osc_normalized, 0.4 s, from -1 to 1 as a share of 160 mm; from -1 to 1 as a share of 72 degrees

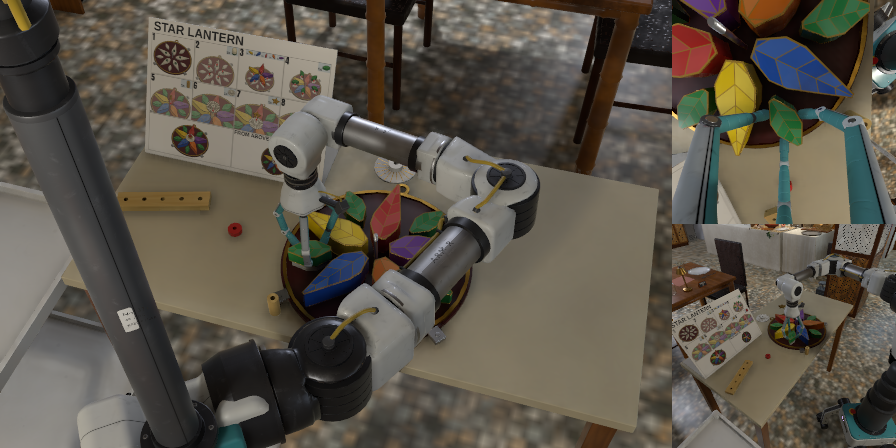R 484 -304 53, 0 0 -100, -17 98 0, 45, tips 0 -29 199, 26 15 200, -24 14 200. Base. Camera -441 -74 1304, 60 -19 -78, -34 -94 -4

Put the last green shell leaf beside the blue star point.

[-0.002, -0.002, -0.056, 0.007, -0.015, -0.009, 0.65, 0.000, 0.000, 0.000, 0.000, 0.000, 0.000, 0.000, 0.000, 0.000, 0.000, 0.000, 0.000]
